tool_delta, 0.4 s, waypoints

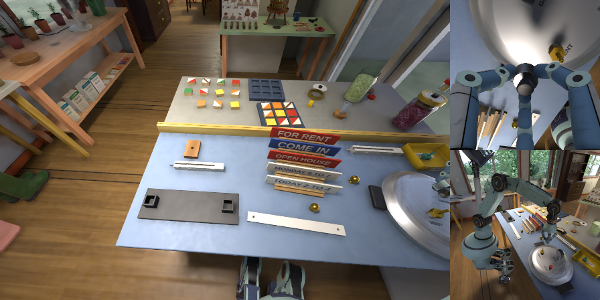R 649 453 198, 0 100 1, -32 1 -95, 25, tips 0 -20 146, 18 10 146, -18 10 146. Base. Head 15 54. Camera 604, 0 81 59, 100 0 0

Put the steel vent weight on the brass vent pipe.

R531549499499500500485t500511495i485492492m515492492 B500500500 E499498
